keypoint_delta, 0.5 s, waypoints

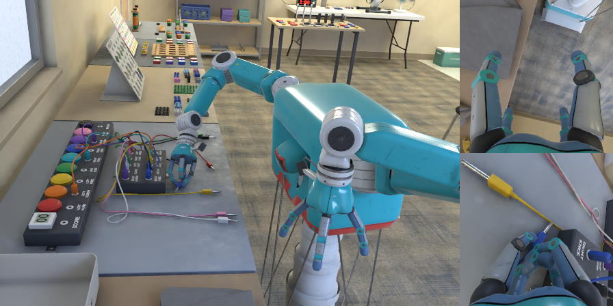R -114 712 1328, -5 71 -71, -100 -1 6, 7, tips 0 -9 126, -12 0 96, 0 12 122, 18 0 75. L 199 481 705, 0 100 0, 31 0 95, 126, tips 0 73 123, 73 0 123, 0 -73 123, -73 0 123. Base. Camera 1506, 3 41 91, 100 -6 0

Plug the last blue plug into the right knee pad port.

R477375486513533543527534537t500523485i494500488m500478487r500500504 L500500500 B500500500
